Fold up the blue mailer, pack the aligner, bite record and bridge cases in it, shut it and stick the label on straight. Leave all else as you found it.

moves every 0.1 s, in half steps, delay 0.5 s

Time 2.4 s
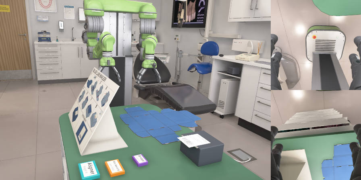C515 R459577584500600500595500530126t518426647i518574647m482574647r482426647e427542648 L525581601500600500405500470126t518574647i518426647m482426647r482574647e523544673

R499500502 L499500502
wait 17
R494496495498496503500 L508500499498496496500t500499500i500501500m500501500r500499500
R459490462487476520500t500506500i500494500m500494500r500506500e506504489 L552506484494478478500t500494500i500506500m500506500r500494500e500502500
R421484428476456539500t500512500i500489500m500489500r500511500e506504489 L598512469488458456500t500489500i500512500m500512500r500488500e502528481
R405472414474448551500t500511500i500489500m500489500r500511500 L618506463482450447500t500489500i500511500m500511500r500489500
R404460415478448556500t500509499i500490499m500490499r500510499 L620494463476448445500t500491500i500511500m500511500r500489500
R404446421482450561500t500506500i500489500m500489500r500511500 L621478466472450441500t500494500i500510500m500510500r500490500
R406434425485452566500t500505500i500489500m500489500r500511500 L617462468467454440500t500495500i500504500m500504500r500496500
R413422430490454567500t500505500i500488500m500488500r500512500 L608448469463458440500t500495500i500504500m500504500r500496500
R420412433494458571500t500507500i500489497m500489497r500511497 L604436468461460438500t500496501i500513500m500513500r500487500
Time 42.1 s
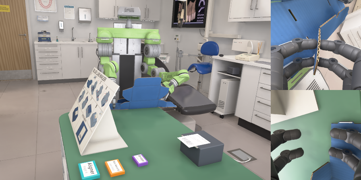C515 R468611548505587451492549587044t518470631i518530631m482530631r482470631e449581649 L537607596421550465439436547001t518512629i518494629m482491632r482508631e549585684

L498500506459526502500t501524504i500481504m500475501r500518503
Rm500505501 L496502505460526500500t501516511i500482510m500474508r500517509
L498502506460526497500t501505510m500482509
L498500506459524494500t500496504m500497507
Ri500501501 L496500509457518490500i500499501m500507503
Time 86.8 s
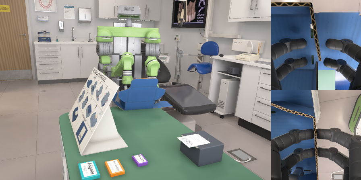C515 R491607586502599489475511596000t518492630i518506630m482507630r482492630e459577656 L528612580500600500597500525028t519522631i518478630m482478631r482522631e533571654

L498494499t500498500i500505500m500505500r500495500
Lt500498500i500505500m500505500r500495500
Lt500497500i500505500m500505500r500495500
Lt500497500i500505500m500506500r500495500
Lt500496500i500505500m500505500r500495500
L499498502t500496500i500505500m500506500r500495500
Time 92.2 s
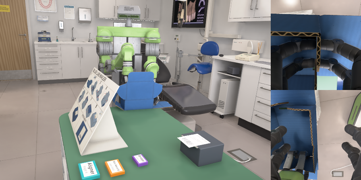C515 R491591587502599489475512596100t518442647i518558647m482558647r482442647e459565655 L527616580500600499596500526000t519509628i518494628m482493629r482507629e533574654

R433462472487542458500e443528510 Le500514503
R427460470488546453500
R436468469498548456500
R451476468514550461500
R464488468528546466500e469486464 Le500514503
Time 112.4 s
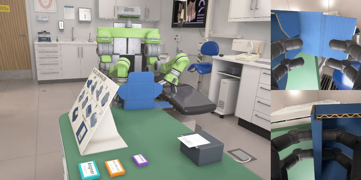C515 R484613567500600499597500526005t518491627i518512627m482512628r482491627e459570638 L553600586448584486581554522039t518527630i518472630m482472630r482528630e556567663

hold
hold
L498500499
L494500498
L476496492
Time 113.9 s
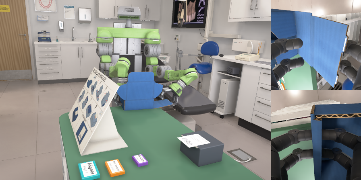C515 R484613567500600499597500526005t518491627i518512627m482512628r482491627e459570638 L549607584431570482567572518040t518528630i518472630m482472630r482529630e558574664

L458454489495500526500
L450462490496500522500
Rt500515489i500478487m500477485 L446470489496500519500t500500501r500498501
L438482486
L436490485499500502500t499500501
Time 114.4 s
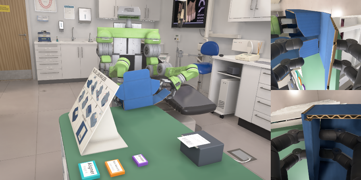C515 R483613567501600499597499525005t518491628i518512626m482512627r482490628e459570638 L541592582416550478548587512040t519528630i518472630m482472630r482529630e559570664

L435496486500500493500
L440502487501500488500
L462504491502500491500
hold
hold
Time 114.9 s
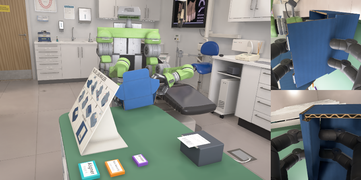C515 R484613567501600499597499525005t519491628i518512626m482512627r482490628e459570638 L526584578411539477537592510040t519528631i518472630m482472630r482529631e554571663

L484510498500500503500t500504504r500503504
Lt501505505r500504505
L481512498502500501500t500502504m500503500r500503504
L475518496503500492500t500499503m500505500r500503503
L469526494506500482500t500503503
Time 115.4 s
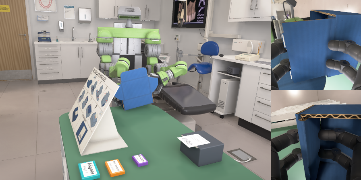C515 R484613567501600499597499525005t519490628i518511626m482511627r482490628e459570638 L520584577414545477544589511038t518525628i518471631m482472630r482525627e551571662

L465528494507500478500t500500502i500506498m500505498r500498502
L465530494506500479500m500505498
L480526497503500492500i500506498r500497503
L494520501501502506500t500499505i500505499m500504499r500497504
L506520502502502501500t500499504i500505499m500505498r500496503
L512520504504500491500t500500503i500503500m500502499r500497503
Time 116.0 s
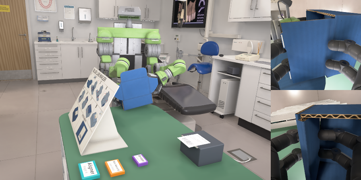C515 R483613567501600499597500525005t519489628i518510626m482510627r482489628e458570638 L519586576419555478553584514039t518526626i518471631m482474631r482525626e549569661

L514522505508500476500i500501500r500498502
L514524505509500462500
L515528504509500454500
L515530504510500453500t500496500i500504499m500503500r500494499
L512532504512500454500i500504500
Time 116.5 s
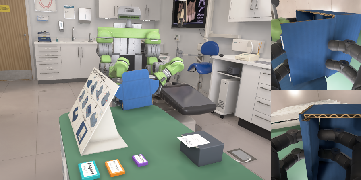C515 R483613567500600499597500525005t519489628i518510626m482510627r482489628e458570638 L520589577425563481561578516032t518524628i518477629m482479628r482524627e549568661

L508522503507500470500t500496500i500504500m500504500r500496500
Lt500496499i500504499m500504499r500498501
Li500504499m500504499r500497500
R502500501500500500500 L502500501t500496500i500505499m500505500r500495500
L500500500t500496500i500505499m500505499r500494499
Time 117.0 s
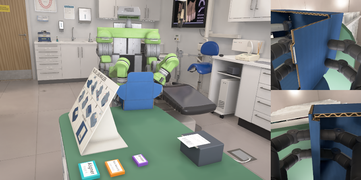C515 R483613567500600499597500525005t519490628i518511627m482511628r482490628e459570638 L525597578453587488584549522028t518523629i518479629m482480628r482520628e543564658

Ri500478484m500477482 Lt500496500i500506499m500506499r500493499
Lt500495498i500506498m500506498r500493498
Lt500495498i500506498m500506498r500493497
Lt500503502i500494504m500492504r500505503
Lt500508504i500488505m500487505r500510504
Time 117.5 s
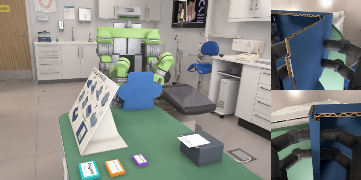C515 R483613567500600499597500525005t519490628i518511628m482511628r482490628e459570638 L526599578460591490588541523016t518517629i518485628m482487628r482515628e542565658

R500504503 L499500502500500497500t500506503i500490504
R504512505 L500506503503500490500t500503501m500495501r500508503
R504518508503498500500 L500516503506500479500i500499500m500500499r500506503
L499528502507500470500m500501500
L499538502510500463500i500501500m500501500r500507505
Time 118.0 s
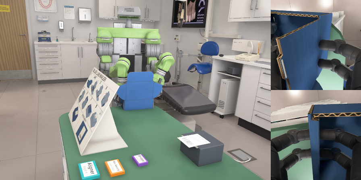C515 R483613567500600499597500525005t519491628i518511628m482511628r482490628e459570638 L526599578460591490588541523010t518514629i518488629m482488629r482513629e542564658

L500544503512500461500r500510507
L499546502511500466500r500513511
L500530500507500480500r500506505
Lr500497499
R504518505 Lt500496499r500494497
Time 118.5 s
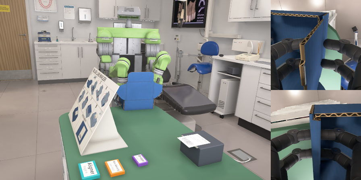C515 R483613567500600499597500525005t519490628i518511628m482511628r482490628e459570638 L526601578477597493594524524022t518519631i518481631m482481631r482514625e538563656

Lt500494498
Lt500495498i500502499m500502499r500494496
L494522501502500501500t500492496i500509496m500509496r500487493
L494526501t500485492i500519489m500519489r500477486
L494530501503500500500t500478487i500525483m500525483r500468478
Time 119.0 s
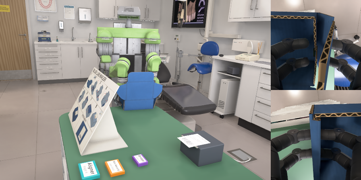C515 R483613567500600499597500525005t519490628i518511627m482511628r482490628e459570638 L528605579497600498597503525025t518523632i518482631m482481631r482524633e534563653

L494536501503500500500t500478486i500521485m500520486r500468476
L499544502501500498500t500481487m500517488
L503552502501500498500t500488491i500516488r500477482
L503556502503500500500
L503558502
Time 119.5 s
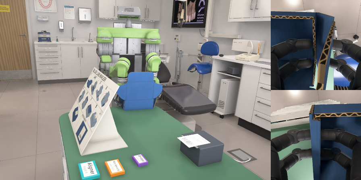C515 R483613567500600499597500525005t519490628i518511628m482511628r482490628e459570638 L528605579498600498597503525013t518520631i518491627m482492625r482520632e533563653

L503562502
L503568502
L503574502
hold
R502506494502500501500 L502506494502500501500
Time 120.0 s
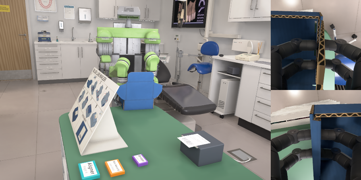C515 R483613567501600499597500525005t519491628i518511628m482511628r482490628e459570638 L527604578500600499597500525002t519512628i518494625m482494625r482512629e533562652

hold
R502506497 Li500516487
hold
hold
R504514508501496498500 L500504503t500494496i500509494m500509495r500487492
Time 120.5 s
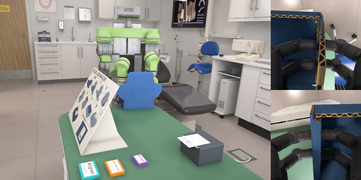C515 R483613568500600499597500524005t519491628i518511628m482511628r482490628e459569638 L527604578500600500597500525002t519512628i518494625m482494625r482512629e532561651

R504520511 L500502503t501500500i500501500m500501500r500499500
R503522512503496500500 L499500502t500501500i500499500m500499500r500501500
L498496499499500502500t500502500i500498500m500498500r500502500
L497492498497500510500t500502499i500497500m500497500r500502499
R504522508 L497486500494500521500t500502499i500497500m500497500r500502499
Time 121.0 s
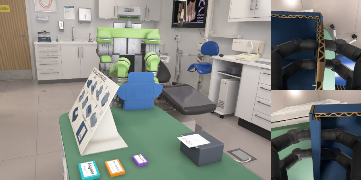C515 R484613566500600499597500525005t519491628i518511628m482511628r482490628e459569638 L527604577500600500597500525002t519512628i518494626m482494625r482512629e533561652

L497482500495500526500t499508500i500488502m500489502r500508499
Re502510501 L498482499494500528500t499515502i500482504m500483504r500515500e525508504
L498480499492500534500t499512502i500484503m500484504r500516500
L499478502492500541500t500505502i500490502r500512500
L500476500490502543500t500504501i500495501m500494501r500503500
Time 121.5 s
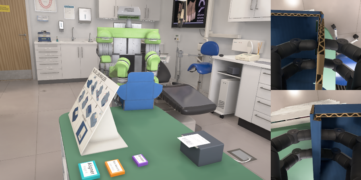C515 R484613567501600499597500525005t519491628i518511627m482511628r482490628e459570638 L526603577494600498597506525007t519516629i518492626m482492625r482516630e534561653

L500476500490502543500t500499502i500507498m500507498r500492498
L502476501491500546500t500492500i500517494m500517494r500481495
L503478502491500546500t500490498i500517493m500518493r500482494
L506478502491500546500i500513496m500513496r500485496
L506478502490500547500t500504499i500485505m500485505r500510505
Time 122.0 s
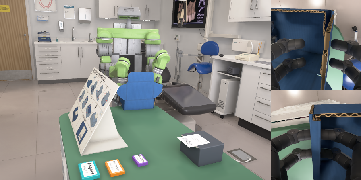C515 R484613567501600499597500526005t519490628i518511627m482511628r482490628e459569638 L525597577463593490590538523040t518530631i518474630m482474630r482534630e542563656

L504478501490500547500i500479507m500479507r500513506
L498480499490502547500i500478505m500478505r500514505
L482490497491502538500t500501500i500492501m500492501r500509502
L468500493495500526500i500501499m500500499
L460504493498500513500i500504499m500503499
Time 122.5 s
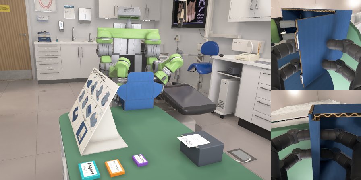C515 R484613567501600499597500526005t519490628i518511627m482511628r482490628e459569638 L525589577429568482566573517017t518523630i518489625m482490625r482518626e550566661

L462506494m500503500r500500501
L474508495r500497500
Lr500495499
Lr500495499
Lt500501501
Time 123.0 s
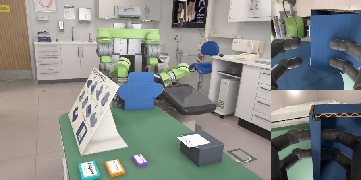C515 R484613567501600499596500526005t519490628i518511627m482511628r482490628e459569638 L521585575411539477538592510042t518528630i518470631m482470630r482534631e552572662

hold
L497504500500500500500
L499506502t500496501i500505500m500505500r500495500
L501508506499498502500t500496500
L504508508500496503500t500497500i500505500m500505500r500495500
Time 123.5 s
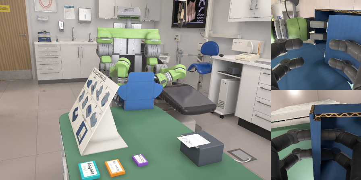C515 R484613567501600499596500526005t519490628i518511627m482511628r482490628e459569638 L517585575411539477538592510039t518527630i518472630m482472631r482529631e551572662

L507510510t500498500i500505500m500505500r500495500
L511512508499498502500i500505500m500504500r500496500
L520514507t500499501r500497500
L524518508t500502500i500502499m500502499r500497499
L525524506t500498499i500508497m500509496r500491496
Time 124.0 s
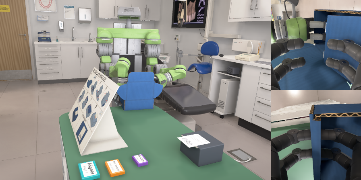C515 R484613567501600499596500526005t519490628i518511627m482511628r482490628e459569638 L517586575411538476537592510031t518523630i518476630m482476631r482524631e551573663

L522526507t500494497i500513493m500514493r500486493
L521526506t500500501i500498501m500498501r500502501
L516528505501500498500t500503503m500493504
L512530504502500494500t500506504
L506530502505500484500t500504503
